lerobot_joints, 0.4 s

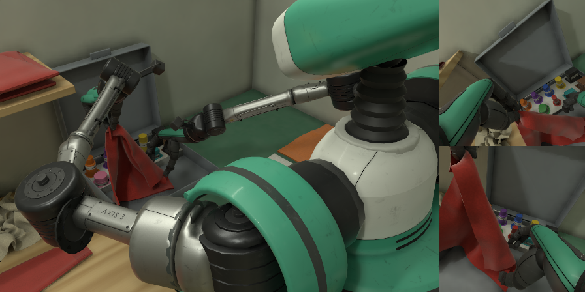R joints 82 30 -101 75 -131 27 -102, 645 -31 74, 8 43 -90, 99 3 10, 57, tips 15 10 124, 24 83 125, 6 83 125, -10 40 66, -21 40 59. L joints 84 27 -73 81 43 -70 56, 669 77 237, 14 -5 -99, -99 -3 -13, 0, tips 15 -38 125, 23 -50 126, 6 -49 126, -10 -42 56, -22 -42 51. Torso joints 259. Base. Camera -194 457 789, 63 -53 -56, -64 -77 0
{"right_j1.pos": 82.3, "right_j2.pos": 29.7, "right_j3.pos": -100.7, "right_j4.pos": 75.3, "right_j5.pos": -131.3, "right_j6.pos": 27.0, "right_j7.pos": -101.8, "right_grip.pos": 60, "right_thumb_x.pos": 15.0, "right_thumb_y.pos": 10.5, "right_thumb_z.pos": 124.2, "right_index_x.pos": 23.5, "right_index_y.pos": 82.9, "right_index_z.pos": 125.4, "right_middle_x.pos": 6.0, "right_middle_y.pos": 83.0, "right_middle_z.pos": 125.0, "right_ring_x.pos": -9.8, "right_ring_y.pos": 40.1, "right_ring_z.pos": 66.0, "right_little_x.pos": -21.4, "right_little_y.pos": 39.5, "right_little_z.pos": 59.1, "left_j1.pos": 84.1, "left_j2.pos": 27.3, "left_j3.pos": -72.9, "left_j4.pos": 80.5, "left_j5.pos": 42.9, "left_j6.pos": -69.9, "left_j7.pos": 56.4, "left_grip.pos": 0, "left_thumb_x.pos": 14.9, "left_thumb_y.pos": -37.9, "left_thumb_z.pos": 124.8, "left_index_x.pos": 23.2, "left_index_y.pos": -50.2, "left_index_z.pos": 125.7, "left_middle_x.pos": 5.9, "left_middle_y.pos": -48.6, "left_middle_z.pos": 125.8, "left_ring_x.pos": -9.8, "left_ring_y.pos": -42.5, "left_ring_z.pos": 55.9, "left_little_x.pos": -21.8, "left_little_y.pos": -41.5, "left_little_z.pos": 51.1, "t1.pos": 258.7, "forward.pos": 0.0, "left.pos": 0.0, "turn_left.pos": 0.0}

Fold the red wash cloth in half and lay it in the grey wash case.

{"right_j1.pos": 80.6, "right_j2.pos": 27.2, "right_j3.pos": -100.2, "right_j4.pos": 72.5, "right_j5.pos": -133.4, "right_j6.pos": 26.5, "right_j7.pos": -100.5, "right_grip.pos": 60, "right_thumb_x.pos": 15.0, "right_thumb_y.pos": 10.3, "right_thumb_z.pos": 124.2, "right_index_x.pos": 23.5, "right_index_y.pos": 82.9, "right_index_z.pos": 125.4, "right_middle_x.pos": 5.9, "right_middle_y.pos": 83.1, "right_middle_z.pos": 125.0, "right_ring_x.pos": -9.8, "right_ring_y.pos": 40.0, "right_ring_z.pos": 66.0, "right_little_x.pos": -21.2, "right_little_y.pos": 39.6, "right_little_z.pos": 58.5, "left_j1.pos": 84.1, "left_j2.pos": 27.3, "left_j3.pos": -72.9, "left_j4.pos": 80.5, "left_j5.pos": 42.9, "left_j6.pos": -69.9, "left_j7.pos": 56.3, "left_grip.pos": 0, "left_thumb_x.pos": 19.3, "left_thumb_y.pos": -73.8, "left_thumb_z.pos": 106.4, "left_index_x.pos": 18.4, "left_index_y.pos": -32.9, "left_index_z.pos": 116.9, "left_middle_x.pos": 4.3, "left_middle_y.pos": -31.7, "left_middle_z.pos": 115.1, "left_ring_x.pos": -9.9, "left_ring_y.pos": -42.6, "left_ring_z.pos": 55.6, "left_little_x.pos": -21.2, "left_little_y.pos": -40.9, "left_little_z.pos": 51.8, "t1.pos": 258.7, "forward.pos": 0.0, "left.pos": 0.0, "turn_left.pos": 0.0}
